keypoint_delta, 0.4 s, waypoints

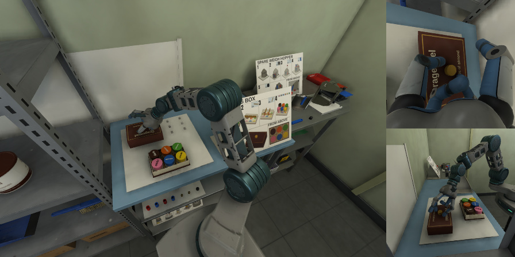R -265 589 591, -60 76 24, 37 0 93, 44, tips 0 -30 160, 83 0 158, 0 34 159, 24 0 98. Base. Camera 673, 0 71 70, 100 -1 0

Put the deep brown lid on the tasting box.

R500501500508500520492499481t500512498i499500500m500490500r500500501 B500500500
